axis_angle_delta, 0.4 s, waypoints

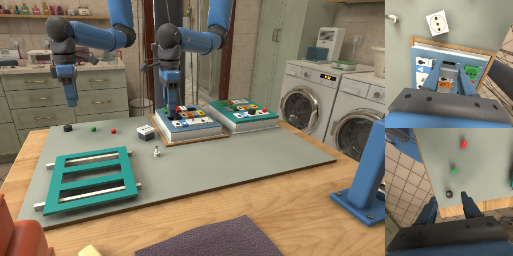R 325 -353 123, 0 0 -100, 98 20 0, 58. L 353 -27 108, 0 0 -100, -98 -22 0, 43. Base. Camera 1164 -70 386, -90 14 -41, 14 99 2

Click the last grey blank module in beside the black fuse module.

right position: 0.1 0.0 0.1
left position: 0.0 0.0 -2.0; gripper: 3.1
base: 0.0 0.0 0.0
